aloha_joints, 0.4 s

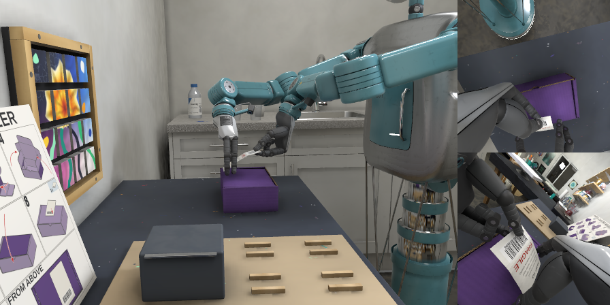R joints 74 6 -57 46 82 -70 -55, 600 -13 95, 1 0 -100, 13 99 0, 96, tips 15 -12 123, 21 105 124, 3 109 125. L joints 83 3 -95 94 40 -94 -65, 524 4 132, 90 31 -30, 24 22 95, 0, tips 14 -40 123, 17 -50 124, 6 -45 63. Torso joints 299. Base. Camera 782 998 322, -17 -97 -18, -98 18 -2
[1.453, 0.058, -1.653, 1.641, 0.701, -1.649, -1.127, 0.00, 0.014, -0.040, 0.123, 0.017, -0.050, 0.124, 0.006, -0.045, 0.063, 1.290, 0.104, -0.994, 0.808, 1.426, -1.220, -0.955, 1.00, 0.015, -0.012, 0.123, 0.021, 0.105, 0.124, 0.003, 0.109, 0.125, 0.299, 0.000, 0.000, 0.000]

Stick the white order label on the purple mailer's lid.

[1.422, 0.094, -1.620, 1.654, 0.688, -1.594, -1.077, 0.00, 0.018, -0.050, 0.119, 0.019, -0.040, 0.120, 0.006, -0.045, 0.063, 1.346, 0.130, -1.029, 0.858, 1.475, -1.256, -0.897, 1.00, 0.015, -0.011, 0.123, 0.021, 0.105, 0.124, 0.004, 0.106, 0.125, 0.299, 0.000, 0.000, 0.000]
